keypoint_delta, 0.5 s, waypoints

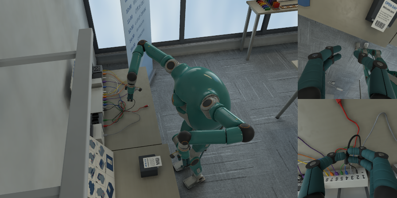R -218 1448 1538, -15 99 4, -3 3 -100, 3, tips 0 -12 129, 12 9 130, -12 8 131. L 125 1326 865, -3 100 4, -43 -5 90, 30, tips 0 24 145, 12 -23 146, -12 -23 146. Base. Camera 2312, -3 69 73, 100 5 0

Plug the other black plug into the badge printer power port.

R498500458500503475519502489t500506496i500496498m500494497 L500500500502500496498500504t500500500i500500500m500499500 B500500500
